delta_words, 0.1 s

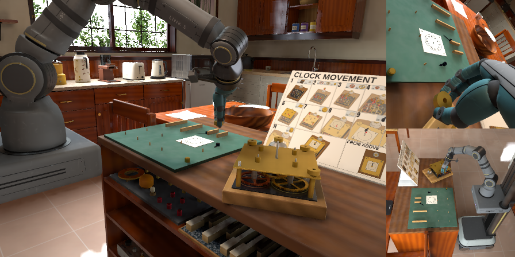R 72 174 723, 0 100 1, 8 -1 100, 17, tips 13 23 104, 20 53 105, 6 52 105. Base. Camera 323, 0 26 97, 100 -1 0

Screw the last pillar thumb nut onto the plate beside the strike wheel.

R right 20 near 83 ccw 6 close 15t502515496i499491497m499494497 B500500500
